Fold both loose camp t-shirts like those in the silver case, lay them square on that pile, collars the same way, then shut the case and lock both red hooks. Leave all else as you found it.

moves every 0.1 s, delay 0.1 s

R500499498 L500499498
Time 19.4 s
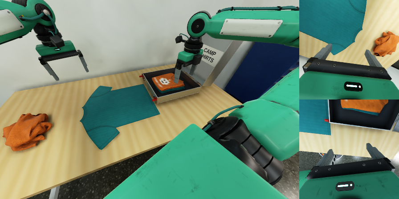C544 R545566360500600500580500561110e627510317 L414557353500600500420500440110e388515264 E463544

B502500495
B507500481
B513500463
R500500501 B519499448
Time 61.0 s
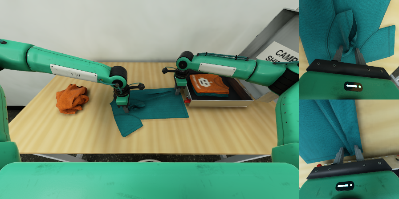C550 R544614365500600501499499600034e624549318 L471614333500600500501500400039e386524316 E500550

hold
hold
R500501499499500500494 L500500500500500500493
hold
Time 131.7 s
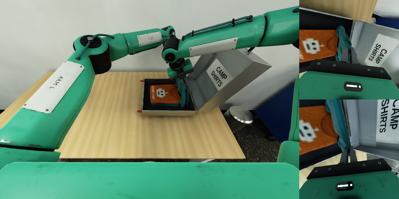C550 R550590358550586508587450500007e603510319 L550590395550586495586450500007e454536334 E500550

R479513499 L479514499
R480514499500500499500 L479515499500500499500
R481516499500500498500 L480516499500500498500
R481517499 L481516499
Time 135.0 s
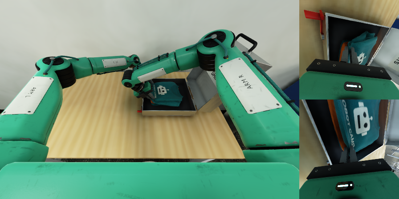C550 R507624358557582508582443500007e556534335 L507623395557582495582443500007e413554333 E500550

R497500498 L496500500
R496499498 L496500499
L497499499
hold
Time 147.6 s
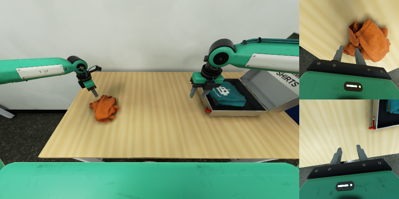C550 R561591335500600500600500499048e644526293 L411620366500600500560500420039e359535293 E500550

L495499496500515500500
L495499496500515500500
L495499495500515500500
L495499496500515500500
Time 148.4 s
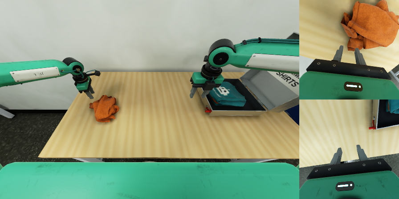C550 R561591335500600500600500499048e644526293 L407621363500600500518500402039e357537290 E500550

L498522497500512500500
L499523498500506500500
L500522499e501516505
L500520499
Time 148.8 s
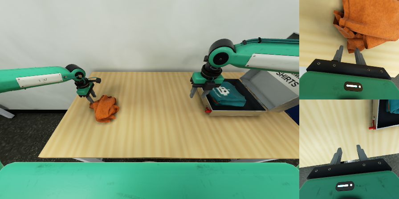C550 R561591335500600500600500499048e644526293 L406630362500600500500500400039e356540290 E500550

L500516499
L501511499
hold
L500501499
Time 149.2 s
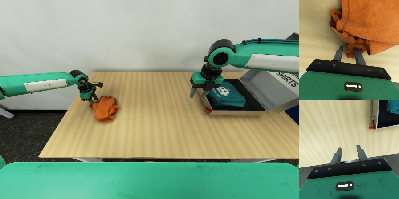C550 R561591335500600500600500499048e644527293 L406638362500600500500500400039e357545292 E500550

hold
hold
hold
hold
hold
L500500499
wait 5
L500500500
L500501500
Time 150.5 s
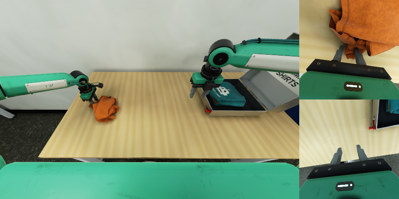C550 R561591335500600500600500499048e644527293 L406638362500600500500500400039e357545292 E500550

hold
L500500499
L500500499
L500501498501501500495
hold
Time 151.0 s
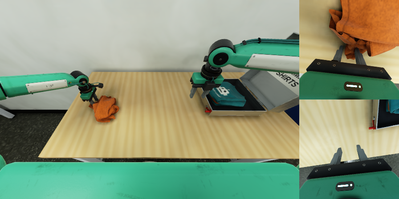C550 R561591335500600500600500499048e644527293 L406639362500600500500500400039e357546292 E500550

L500500497500500500494
hold
L500500498500500500493
L500501497
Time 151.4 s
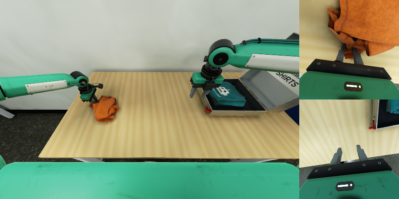C550 R561591335500600500600500499048e644527293 L406639361500600500499500400021e356546291 E500550

L500501497500500500496
L500500497
L500500497501500500494
L500501497
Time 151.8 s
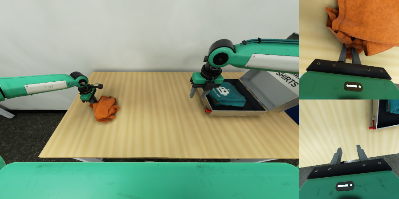C550 R561591335500600500600500499048e644527293 L405639360500600500499500400012e356546291 E500550

L500501498500500500494
L500501499500500500494
hold
hold
hold
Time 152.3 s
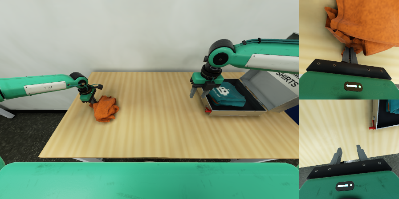C550 R561591335500600500600500499048e644527293 L406639360500600501499501400003e356546290 E500550

L501501499
hold
hold
L500501499
hold
hold
hold
L500502499
hold
L500501499
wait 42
L500493499
L501486499
L502476499499500500500
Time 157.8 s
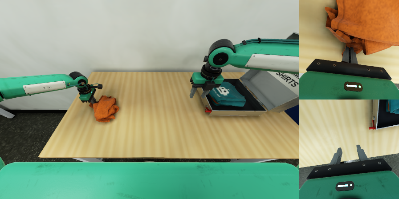C550 R561591335500600500600500499048e644527293 L406637360500600501499501400003e355546290 E500550

L503467499
L504457499
L506451499500499501500e499483495
L508448499501499501500e501481497
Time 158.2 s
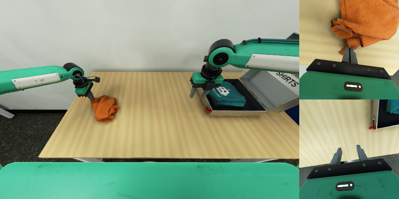C550 R561591335500600500600500499048e644526293 L407623360500600500499500400003e354542287 E500550

L510448500502500500500e502482498
L511447501504500500500e501483496
L514447501506500500500e501484496
L516448502509500500500e502484497
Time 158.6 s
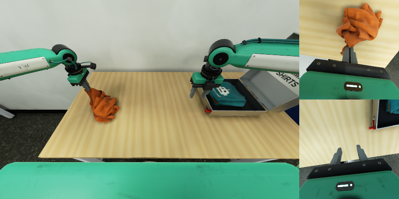C550 R561591335500600500600500499048e644526293 L411601360500600505500505400003e354534285 E500550

L518448503510500500500
L520449503511500500500
L521450503512500500500
L522450503512500500500e506483501
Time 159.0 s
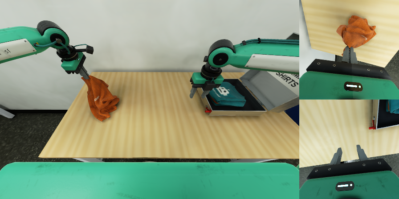C550 R561591335500600500600500499048e644527293 L419579362500598520500520402003e355528283 E500550

L522450503511500500500e508479502
L523452504511500500500e510479504
L524453504510500500500e512479506
L525454504510500500500e513480507
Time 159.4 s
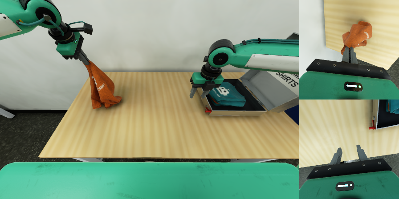C550 R561591335500600500600500499048e644526293 L428559364499593536500536407003e358520283 E500550

L526453504510501500500e515479508
L528455504510501500500e516478508
L530455504510500499500e519476509
L531455505511500499500e521476509
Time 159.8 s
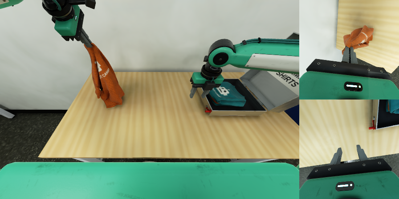C550 R561591335500600500600500499048e644527293 L440539366500587549499549413003e364510286 E500550

L532456505511500500500
L533458505511500500500
L533460505510500500500
L529466505509500500500
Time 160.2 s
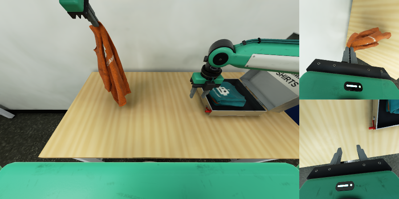C550 R561591335500600500600500499048e644527293 L453521369500579562499562421003e373500290 E500550

L525472504508500500500
L518479503506500500500e516487503
L513484501505500499500
L506491500
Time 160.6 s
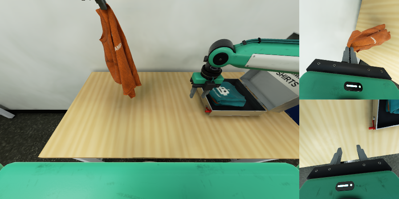C550 R561591335500600500600500499048e643526293 L463510371500572569499569428003e381493292 E500550

hold
L499499499
hold
hold
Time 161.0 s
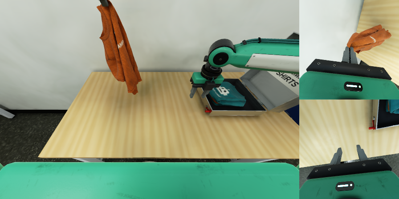C550 R561591335500600500600500499048e644526293 L464509371500571570500570429003e383492292 E500550

hold
hold
hold
hold
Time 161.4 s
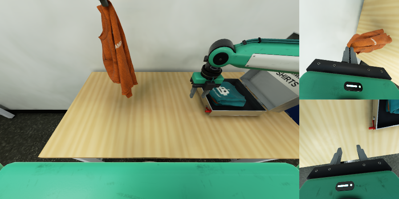C550 R561591335500600500600500499048e644526293 L464509371500571570500570429003e383492292 E500550

hold
hold
hold
hold
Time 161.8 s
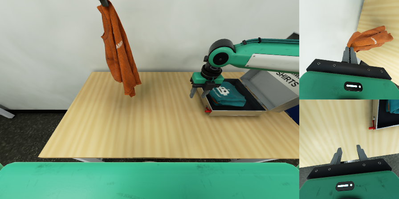C550 R561591335500600500600500499048e644526293 L464509371500571570500570429003e383492292 E500550

hold
hold
hold
hold
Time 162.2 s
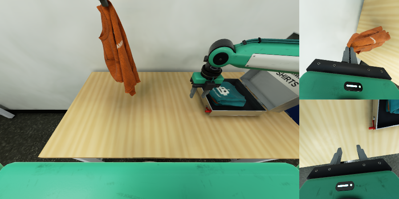C550 R561591335500600500600500499048e644526293 L464509371500571570500570429003e383492292 E500550

hold
hold
hold
hold
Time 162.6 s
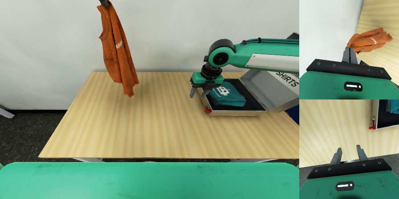C550 R561591335500600500600500499048e644526293 L464509371500571570500570429003e383492292 E500550

hold
hold
hold
hold
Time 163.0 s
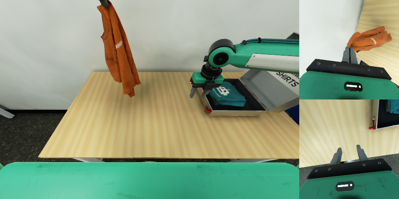C550 R561591335500600500600500499048e644526293 L464509371500571570500570429003e383492292 E500550

hold
hold
hold
hold
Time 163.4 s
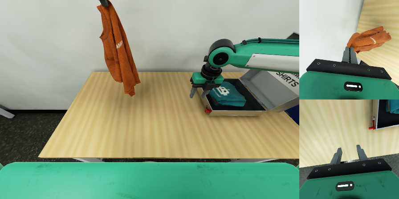C550 R561591335500600500600500499048e644526293 L464509371500571570500570429003e383492292 E500550

hold
hold
hold
hold
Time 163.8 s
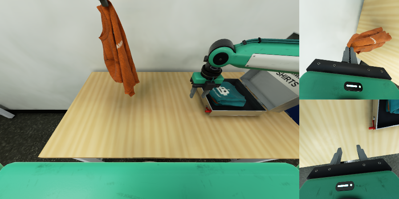C550 R561591335500600500600500499048e644526293 L464509371500571570500570429003e383492292 E500550

hold
hold
hold
hold
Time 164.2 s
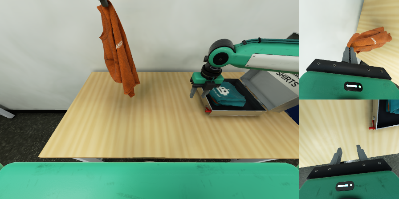C550 R561591335500600500600500499048e644526293 L464509371500571570500570429003e383492292 E500550

hold
hold
hold
hold
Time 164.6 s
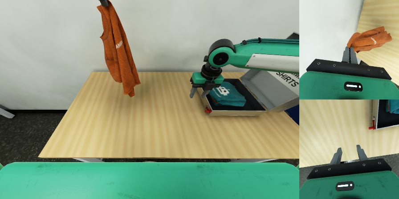C550 R561591335500600500600500499048e644526293 L464509371500571570500570429003e383492292 E500550

hold
hold
hold
hold
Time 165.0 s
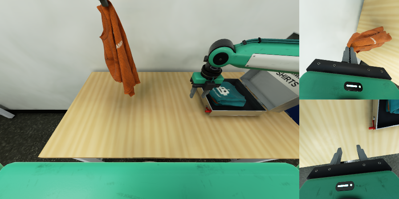C550 R561591335500600500600500499048e644526293 L464509371500571570500570429003e383492292 E500550

hold
hold
hold
hold
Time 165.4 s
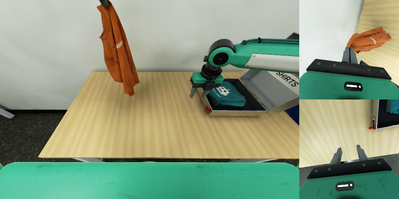C550 R561591335500600500600500499048e644526293 L464509371500571570500570429003e383492292 E500550

hold
hold
hold
hold
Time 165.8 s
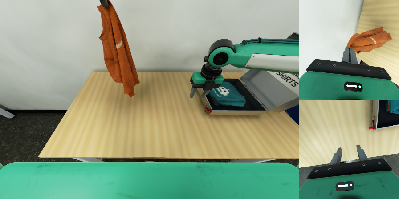C550 R561591335500600500600500499048e644526293 L464509371500571570500570429003e383492292 E500550

hold
hold
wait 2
R500498499501497500500 L500499498500499499500
R500497499502494501503 L500499498500497497500
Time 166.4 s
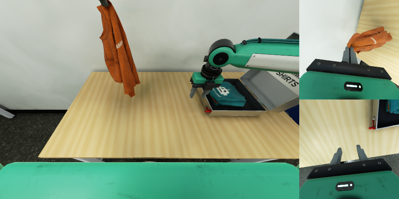C550 R561591335500600500600500499048e644526293 L464509371500571570500570429003e383492292 E500550

R499496499503492502500 L501498498500494494500
R499496499504489502500 L502498498500492492500
R499494499505486502500 L503498498499490491500
R498493499505484503500 L503498498499488489500
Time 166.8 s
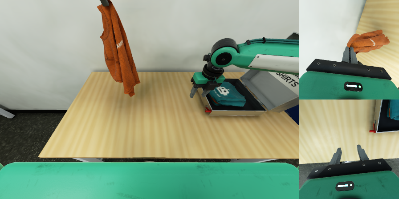C550 R561590335498600504599502511051e645527291 L465509371500571570511570429003e383492293 E500550

R497493499506482503500 L503498498500488488500
R497493500506482503503 L504498498500488488500
R497492500506482504500e506503491 L504498497499488488500
R496492500506483504500e506502491 L504498497499488489500
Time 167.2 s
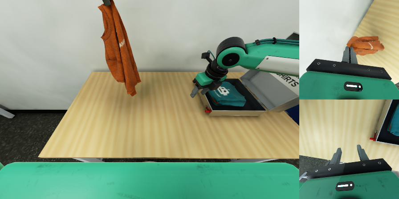C550 R560587335492599511593504536051e648529288 L466508371500572569534565432003e385491293 E500550

R496492499506484503500 L503498498499488489500
R496492500506484503504 L503498498500488489500
R495492501506485504500 L503498498500488489500
R495492500506486504500 L503498498499488489500
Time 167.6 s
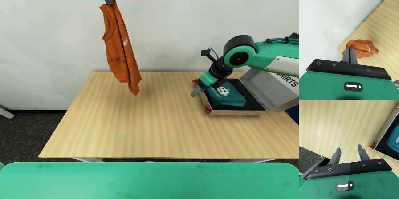C550 R558584335483597516581504558055e650531284 L468508370500573568556557440003e386490294 E500550

R495492500506487504500 L503498498499489489500e504496500
R494491500506488504500 L503498498500489489500
R494491500506489504500 L504498498500489489500
R494492500505490505503 L504499498500489490500
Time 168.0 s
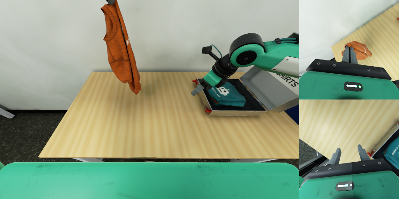C550 R556581336474594520568503573055e653533281 L470508370500574568574545451003e388489294 E500550

R494492501505491505500 L503499498499489490500
R494491501505492505504 L503499498499489490500
R493491501506493505500 L503498499500489490500
R493491501506495505500 L503498499500489490500
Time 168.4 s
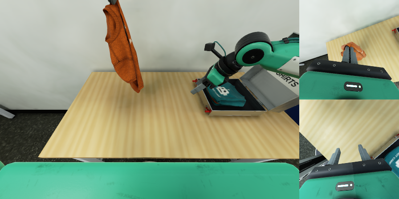C550 R554577336464590523557502582059e654535278 L471508370500574567587532463003e389488294 E500550

R493491500505496505500 L504499498500489490500
R493490500504497506500 L504499498500489490500
R493491501504497506500 L504499499500490490500
R493491502505498506500 L503499499500489490500
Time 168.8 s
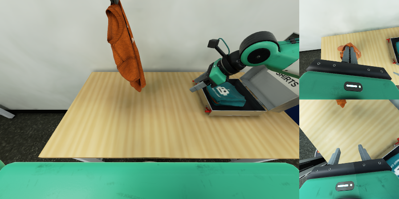C550 R551574337455585527551500586059e656537276 L473508370500574567596519479003e391487295 E500550

R492490502505499507500 L503499498500489490500
R492490501504499507500 L503499498500489490500
R491491501504498506500 L504499498500489490500
R490491502505498506500 L504499499500489490500
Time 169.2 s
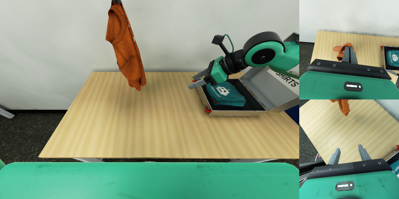C550 R548570338447579531549499587059e657538274 L475508370501575567600504494003e392487296 E500550

R489490503505499507500e500499499 L504499499500489490500e505496500
R489490503505499507500 L503499499500488490500
R488489502504499507500 L503499498500488489500
R488490503504499507500 L503499498499488489500
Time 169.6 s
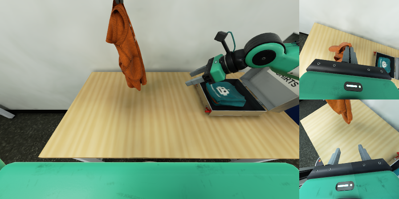C550 R544567340439571535547498588059e657538273 L477508370500575567599489511003e394485295 E500550

R487490504505499507500 L504499499499488490500
R487490504505499507500 L504499499500488490500
R487490503504500507500 L504499499500488489500
R486489503504500507500 L504499498500488489500
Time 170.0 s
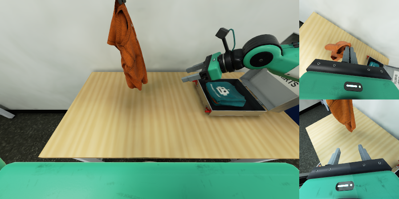C550 R539563342431562538546497589059e657539274 L479508370500575566592475529003e396485296 E500550

R485489504504500507500 L504499499499488490500
R485489505504501508500 L503499499499488489500
R485489505504501508500 L504499499500488489500
R485489504504501508500 L504499499500487489500
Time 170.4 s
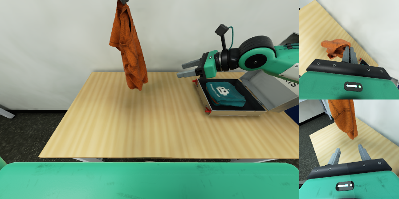C550 R533558344425552541547498588059e655539277 L481508370500576565580461545003e398484297 E500550

R485489504504501508500 L504499499499487489500
R485490504504502507500e495496509 L504499498499488490500e506497500
R487491504503502506500 L503499499500489491500e505497499
R489492503502501506500 L502498499500491492500
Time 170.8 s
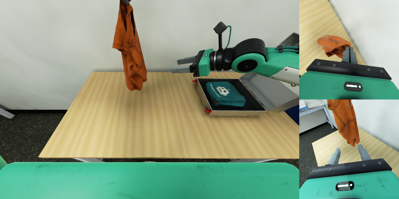C550 R527554346421541545549498587059e654539281 L484508370500577564564450559003e400483297 E500550

R491494502502501505500 L501499499500493494500
R493495501502501503500 L501499499500495496500
hold
hold
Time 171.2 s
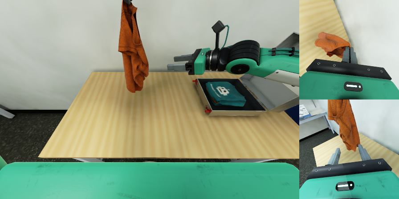C550 R523552347419534547550500586059e653539283 L485507370500577564552445565003e401482297 E500550

hold
L499499498
hold
R498499499 L498499498
